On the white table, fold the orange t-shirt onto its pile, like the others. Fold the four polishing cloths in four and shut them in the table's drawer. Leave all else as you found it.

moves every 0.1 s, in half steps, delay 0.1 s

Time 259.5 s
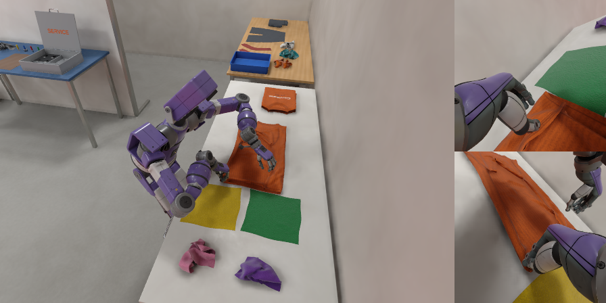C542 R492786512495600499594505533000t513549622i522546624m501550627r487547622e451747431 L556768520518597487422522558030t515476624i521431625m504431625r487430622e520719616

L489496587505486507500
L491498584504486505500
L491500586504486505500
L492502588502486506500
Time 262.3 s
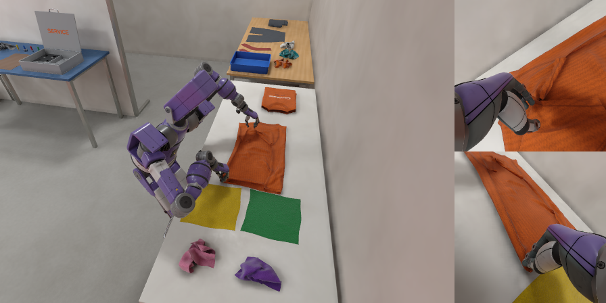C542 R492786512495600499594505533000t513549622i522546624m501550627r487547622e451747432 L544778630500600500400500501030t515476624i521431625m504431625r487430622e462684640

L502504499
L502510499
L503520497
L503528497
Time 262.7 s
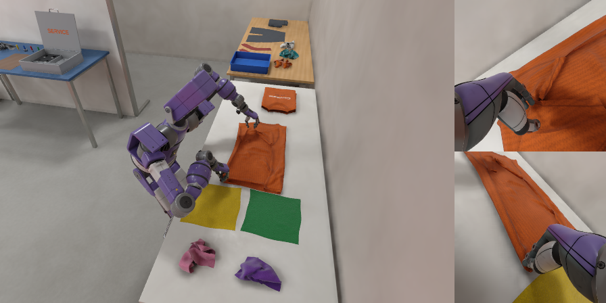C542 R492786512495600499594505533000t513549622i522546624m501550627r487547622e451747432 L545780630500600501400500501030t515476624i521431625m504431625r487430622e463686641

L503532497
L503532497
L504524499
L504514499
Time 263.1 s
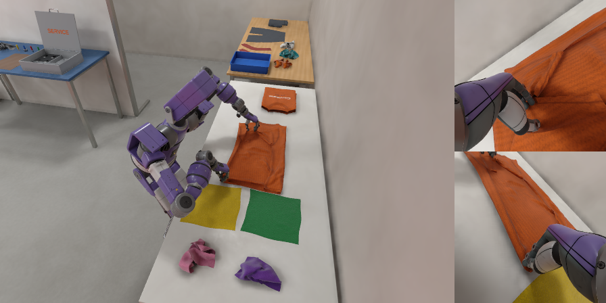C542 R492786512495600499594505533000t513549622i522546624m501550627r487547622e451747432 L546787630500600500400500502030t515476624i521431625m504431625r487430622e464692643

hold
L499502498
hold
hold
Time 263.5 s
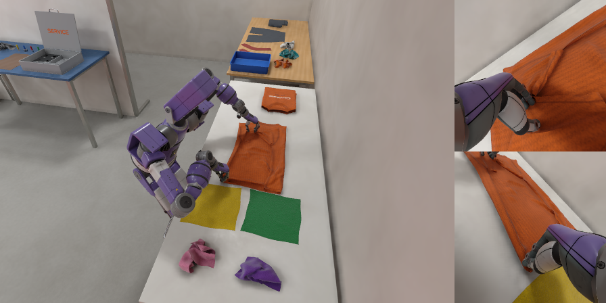C542 R492786512495600499594505533000t513549622i522546624m501550627r487547622e451747432 L546787629500600500400500502030t515476624i521431625m504431625r487430622e464693643

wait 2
L500502500
hold
L500504500
L500504500
L500504500
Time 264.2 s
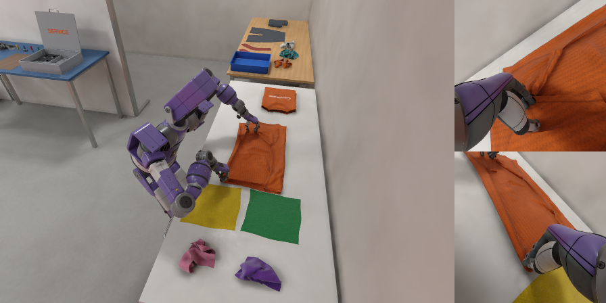C542 R492786512495600499594505533000t513549622i522546624m501550627r487547622e451747432 L546788629500600500400500501030t515476624i521431625m504431625r487430622e464694643

L500504500
L500504500
L500504500
hold
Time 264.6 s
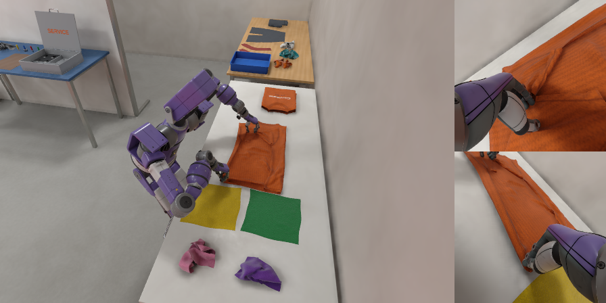C542 R492786512495600499594505533000t513549622i522546624m501550627r487547622e451747432 L546789629500600500400500501030t515476624i521431625m504431625r487430622e464695643

hold
hold
Lt500496500i500504500m500505500r500505500
L500502500
L500504500t500496500i500505500m500505500r500505500
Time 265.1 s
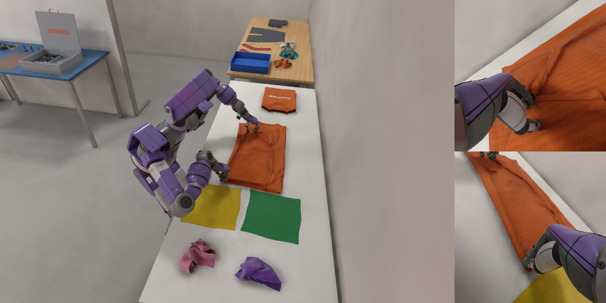C542 R492786512495600499594505533000t513549622i522546624m501550627r487547622e451747432 L546789629500600500400500502025t515474624i521433625m504434626r487434622e464695643

Lt500496500i500505500m500506500r500505500
L500504500t500496500i500505500r500505500
Li500505500m500506500r500505500
Lt500496500i500505500m500506500r500505500
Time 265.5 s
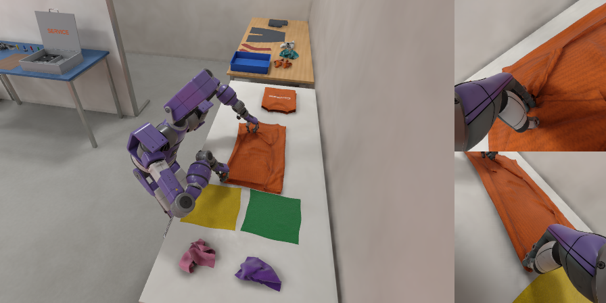C542 R492786512495600499594505533000t513549622i522546624m501550627r487547622e451747432 L546789629501600500400501502017t515470624i521438626m504439626r487439622e464695643

L498506501t500496500i500506500m500506500r500505500
Lt500495500i500506500m500506500r500505500
L498504501t500495500i500506500m500506500r500505500
Lt500494500i500507500m500506500r500505500
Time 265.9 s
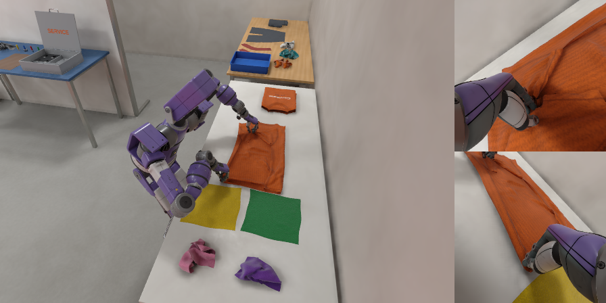C542 R492786512495600499594505533000t513549622i522546624m501550627r487547622e451747432 L546789629501600500400501502008t515467625i521443626m504445626r487445622e464695643

Lt500494500i500508499m500507499r500506500
Lt500493499i500508498m500507499r500506500
Lt500493499i500507498
Lt500492499
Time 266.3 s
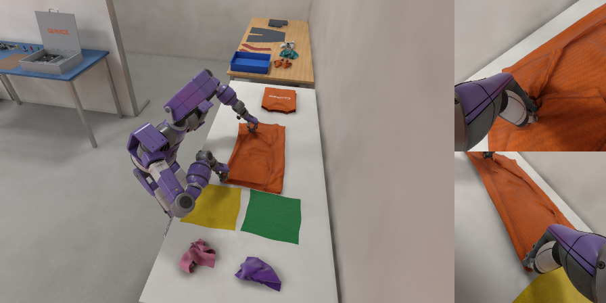C542 R492786512495600499594505533000t513549622i522546624m501550627r487547622e451747432 L546789629501600500400501502000t515464625i522449626m504451626r487452622e464695643

Lt501484495i498510497m501504498
L498506501t503470487i497518492m501509495
Lt505460479i496525488m501513493
hold
L499504503
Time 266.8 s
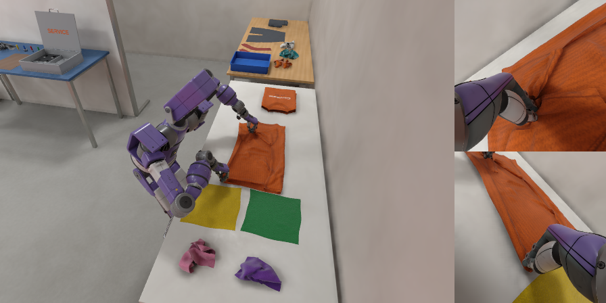C542 R492786512495600499594505533000t513549622i522546624m501550627r487547622e451747432 L546789629500600501400500502000t515462625i522449626m504452626r487453622e464695643

hold
Lm500512493
hold
hold
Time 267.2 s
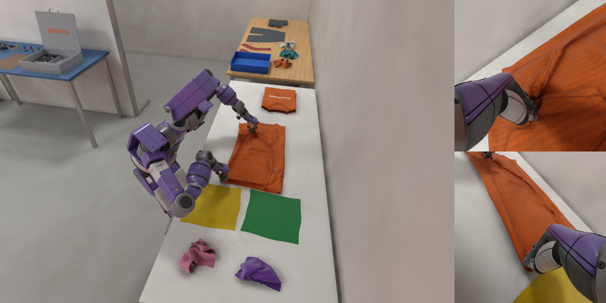C542 R492786512495600499594505533000t513549622i522546624m501550627r487547622e451747432 L546789629500600500400500502000t515462625i522449626m504453626r487453622e464695643

hold
hold
L500506500
hold
hold
L501504502
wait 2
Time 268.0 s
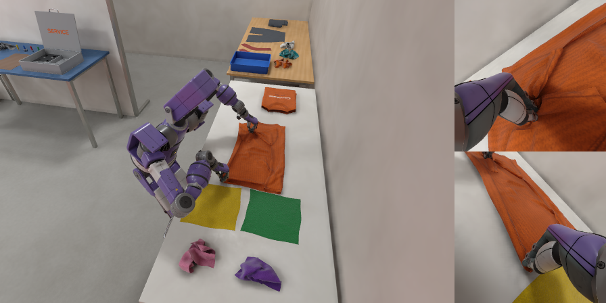C542 R492786512495600499594505533000t513549622i522546624m501550627r487547622e451747432 L546789629500600500400500502000t515462625i522449626m503455625r487453622e464695643

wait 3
R502496499 L500502500
R506492500499502498500 L501496502
R510486498 L503488501
R514480497501502497500 L504482500
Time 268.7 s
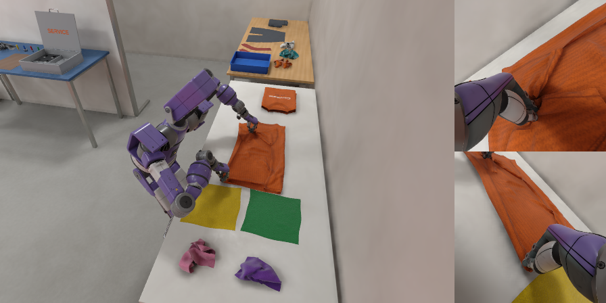C542 R493785512496600499595504532000t513549622i522546624m501550627r487547622e452746432 L546789629500600500400500501000t515462625i522449626m504455625r487453622e464694643

R515476494501502497500 L504478500498500501500
R515476494500504496500 L503476501
R516476496 L503476503
R516478496501502497500 L504476500
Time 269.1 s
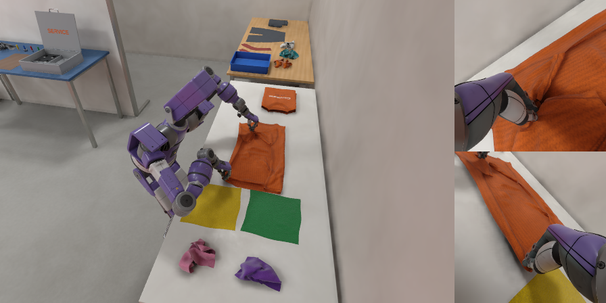C542 R496780511498600500595502530000t513549622i522546624m501550627r487547622e453743431 L546784630500600500400500501000t515462625i522449626m504455625r487453622e466688642

R511484496499502498500 L504484500
R508488497499502498500 L502490499
L500494500
L500498500
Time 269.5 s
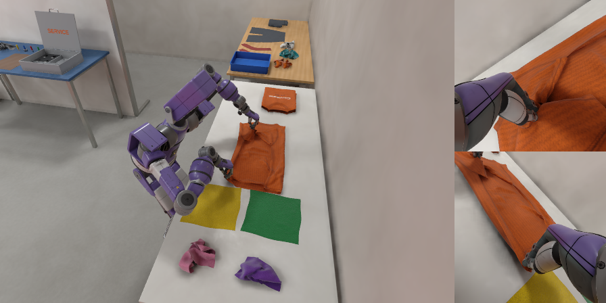C542 R499777510500600499596500529000t513549622i522546624m501550627r487547622e454742431 L547781630500600500400500501000t515462625i522449626m504455625r487453622e466685641

hold
hold
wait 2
R506496498 L502494499
R513492495501502497500 L506486500
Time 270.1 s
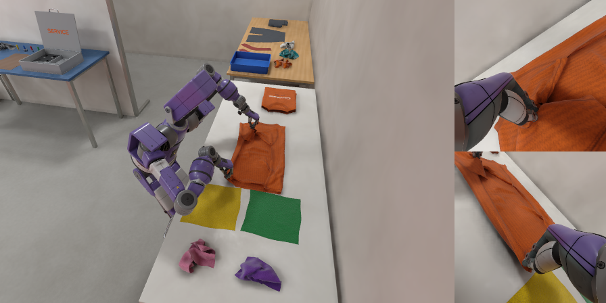C542 R499776510500600499596500529000t513549622i522546624m501550627r487547622e454742431 L547780630500600500400500502000t515462625i522449626m504455625r487453622e466685641

R521486494502502495500 L511478500
R527484492502504495500 L515474501501500497500e505490496
R533484490502504495500 L519472499e501492497
R537484491502504493500 L522472501499500496500e505490496
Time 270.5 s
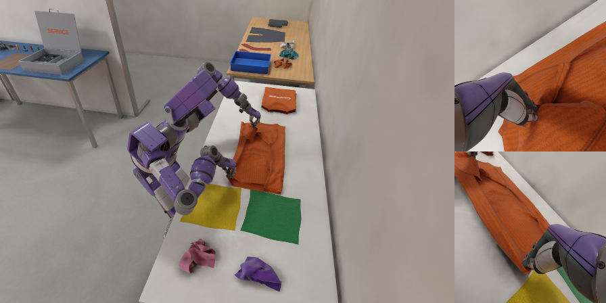C542 R505773509503600501596497527000t513549622i522546624m501550627r487547622e455740431 L550775630501600500400501502000t515462625i522449626m504455625r487453622e467682639

R539488490502504493500 L523476500e509490495
R537492491502504493500 L525482499501498497500e510498498
R537498491501504491500 L526490497501498497500
R537500491501504491500 L526496497500500496500
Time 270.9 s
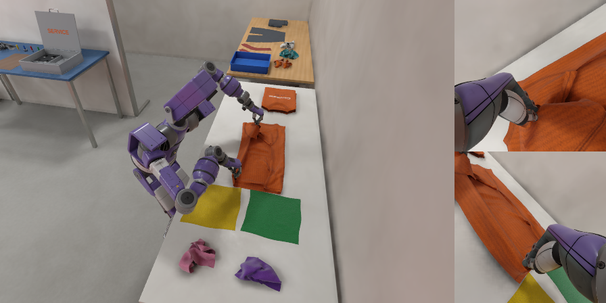C542 R513771507509600502597491524000t513549622i522546624m501550627r487547622e455739431 L556771629503600500400503501000t515462625i522449626m504455625r487453622e469681639

R537506491504504492500 L526502497500500496500
R537510491503504490500 L526504497500500496500
R537516491501504491500 L528506496500500496500
R535520491501504491500 L528508496500500496500
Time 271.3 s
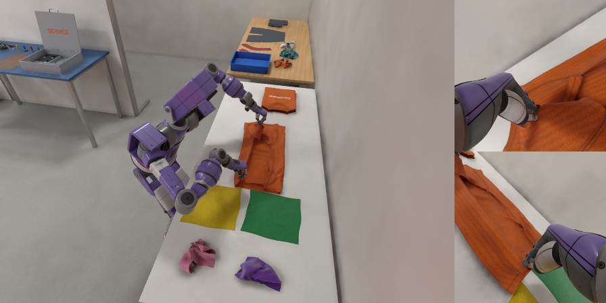C542 R521773505515599503597485521000t513550622i522546624m501550627r487547622e455740431 L562772628506600500400506501000t515462625i522449626m504455625r487453622e473685640

R533522492501502491500 L528512496499500496500
R528522494502502493500 L525514497499500496500
R519518495502502495500 L518512498
R514512497500502496500 L512508498501500497500
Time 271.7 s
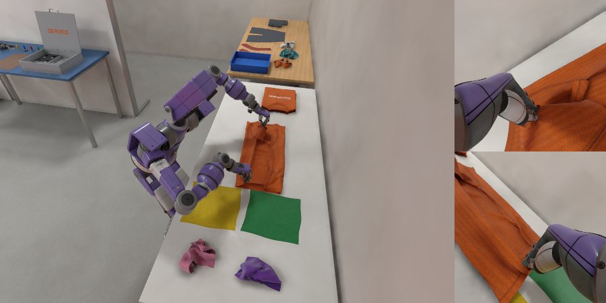C542 R527778503520598504596480519000t513550622i522546624m501550627r487547622e454743432 L567774628508600500400508501000t515462625i522449626m504455625r487453622e477688640

R508506497 L506504500
hold
L500500500
R500500500
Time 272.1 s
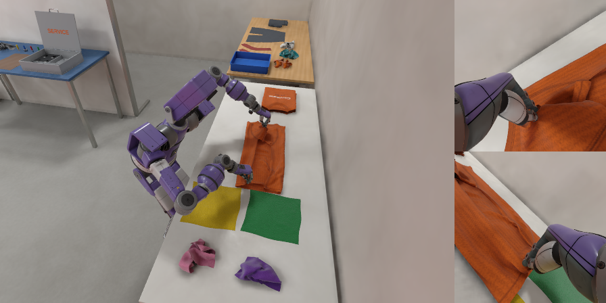C542 R528778503521598504596479519000t513550622i522546624m501550627r487547622e454744433 L568775627509600500400509501000t515462625i522449626m504455625r487453622e477689640

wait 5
R502502499502500499500 L504502499
R504504499 L508506499
R508510499500500496500 L514512497499500498500
R510514498502500493500 L518516496500502496500
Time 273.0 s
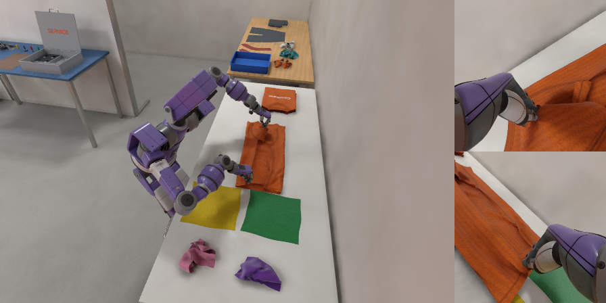C542 R529779503521598504596478519000t513550622i522546624m501550627r487547622e454745433 L569776627509600500400509501000t515462625i522449626m504455625r487453622e479691640

R508518499502500493500 L518518498500502494500
R506518500502500493500 L516522496500500494500
R504520500502500493500 L514524497499500492500
R504520500502500493500 L512524498499500492500
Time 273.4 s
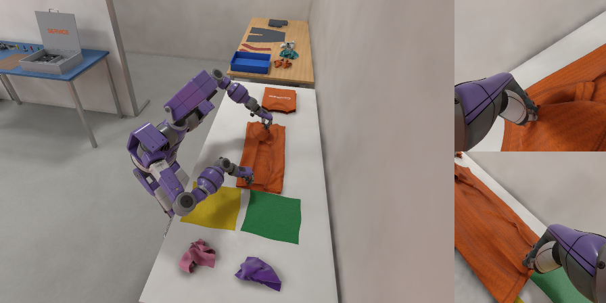C542 R531783503527596506594473519000t513550622i522546624m501550627r487547622e451748433 L573780626513599500401513502000t515462625i522449626m504455625r487453622e480697641

R502514499502500495500e494506500 L508518497500500494500
R502508499e502490495 L504512499
Re506486493
hold
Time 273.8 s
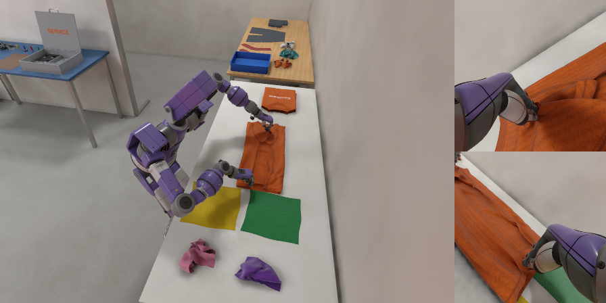C542 R532785503529595507594470518000t513550622i522546624m501550627r487547622e451747433 L574783626517599500401517502000t515462625i522449626m504455625r487453622e480701642

hold
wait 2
Rt506524487i497485492m504489494r500502500 Lt504465483i497521490m501506496r500498500
Rt504503497i500501499m502502498r500508500 Lt501486493i499502499m500492500r500492500
Rt502479503i500520502m501518499r499525502 Lt500510499i499484500m500477501r499475502
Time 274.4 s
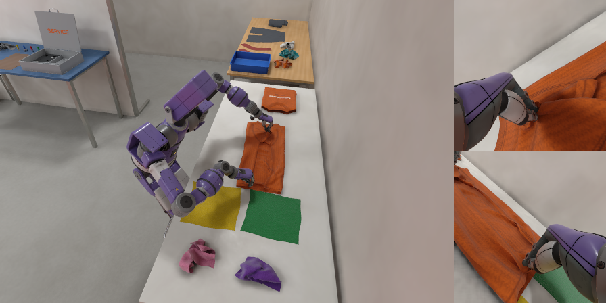C542 R532785503529595507594470518000t515550622i522547625m504552628r487548622e451747432 L574783626517599500401517502000t515462625i522449626m503455625r487452622e480701642

Rt500471503i499525501m499520498r500524500 Lt500520499i500478499m501473501r499478501
Rt503468504m500519498 L502500499t500525500i499477498m501478500r501485500
Rt501479501i499514500m501511499r501508498 Lt500515500i500487499r501492498
Rt500492500m500504500 Lt500505500i500496500
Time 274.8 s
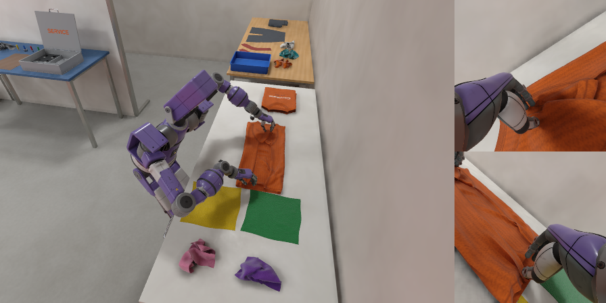C542 R532785503529595507594470518034t515523625i522571626m504573625r487572622e451747433 L574783626517599500401517502037t515480624i521427625m504428625r487429623e481701642

Rr500502500 Lt500500501
Rt500501500 Lt500499501
hold
Lt500499500
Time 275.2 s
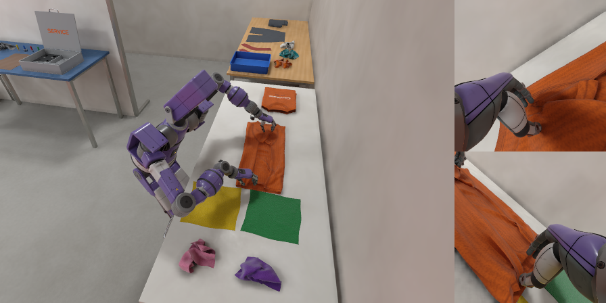C542 R532785503529595507594470518040t515519624i521574626m504575626r487575622e451747433 L574783626517599500401517502040t515481625i521425625m504425625r487425621e481701642

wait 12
R504494499498500501500 L503496501
R508486499497498503500 L507490502500502500500
R516476498496496508500 L511482502501504502500
R519468499498496511500 L515474501500504504500
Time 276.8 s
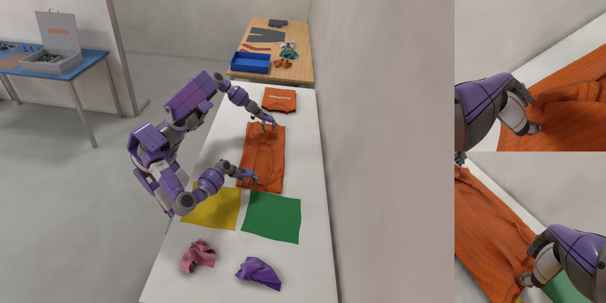C542 R533783503527596505594473520040t515519624i521574626m504575626r487575622e454744433 L576781626516599500401516503040t515481625i521425625m504425625r487425621e482698641

R515462501497496514500 L518470502500506506500
R510462505497494514500 L518470504500508506500e525460482
R506466511496494512500 L519470506502510506500e516482490
R506464515497494510500 L517466506502512506500
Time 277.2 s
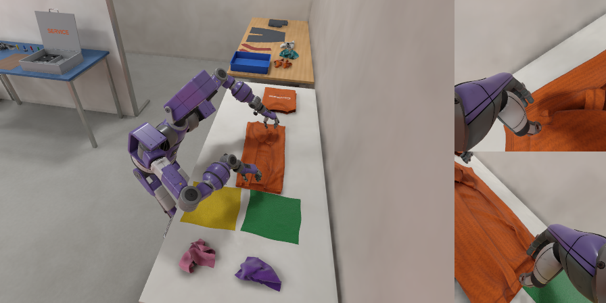C542 R535775504517598504595483524040t515519624i521574626m504575626r487575622e460735434 L579775627512599500401512509040t515481625i521425625m504425625r487425621e487691638

R506466521497494510500 L515468507500512506500
R506468523498494511500 L514470508500512504500
R505476519497494510500 L509478507500510504500
R503486514 L506484504499508503500
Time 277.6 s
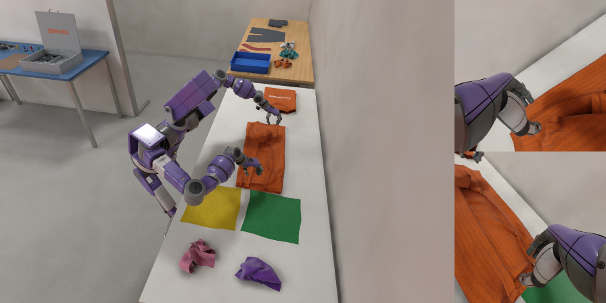C542 R536769508509600502595490529040t515519624i521574626m504575626r487575622e466729437 L582769629508600499402508517040t515481625i521425625m504425625r487425621e486695639

R501494508501498502500
hold
R500500500500500500500
hold
Rt500499500i500501500r500501500 L501500502t500501500i500499500r500499500
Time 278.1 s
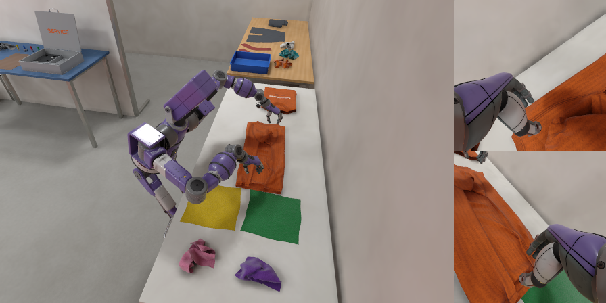C542 R536768509509600502595491529040t515519624i521574626m504575626r487575622e467728438 L582768629507600498402508519040t515481625i521425625m504425625r487425621e486696639

R495500504500498500500 L505500502501504502500
R488500509499494503500 L510502505501506502500
R478502516497490503500 L520502508503512503500
R471502526497486503500 L526502512503516503500
